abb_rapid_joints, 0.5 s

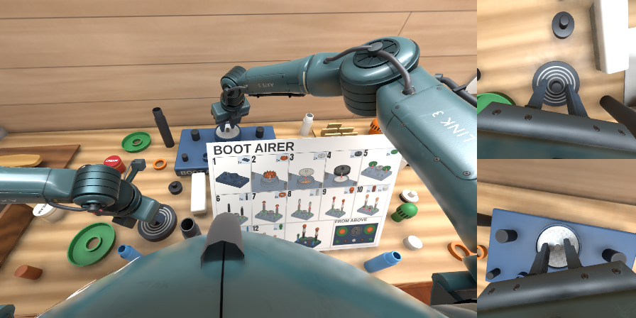R joints 95 1 -122 54 -76 50 29, 632 4 98, 32 14 -94, 39 -92 0, 28. L joints 94 59 -125 134 -122 60 61, 333 210 50, 18 -7 -98, -38 -93 0, 36. Torso joints 384. Base. Head -3 49. Camera 107 -4 529, 65 -4 -76, -6 -100 0
T_ROB_R: MoveAbsJ [95.4,1.1,-122.2,54.4,-75.9,49.6,29.2], vmax, fine, tool0;
T_ROB_R: g_MoveTo 28.3;
T_ROB_L: MoveAbsJ [94.4,59.3,-125.3,134.0,-122.1,60.4,61.1], vmax, fine, tool0;
T_ROB_L: g_MoveTo 36.5;
Set_torso [384.4];
Set_base [0.0,0.0,0.0];
Set_head [-3.4,49.3];

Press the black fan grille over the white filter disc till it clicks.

T_ROB_R: MoveAbsJ [103.5,10.6,-122.4,69.3,-77.0,50.2,32.8], vmax, fine, tool0;
T_ROB_L: MoveAbsJ [92.5,58.1,-125.5,132.8,-124.3,60.0,62.3], vmax, fine, tool0;
T_ROB_L: g_MoveTo 0.5;
Set_base [-0.2,0.0,0.0];
Set_head [-3.4,49.2];
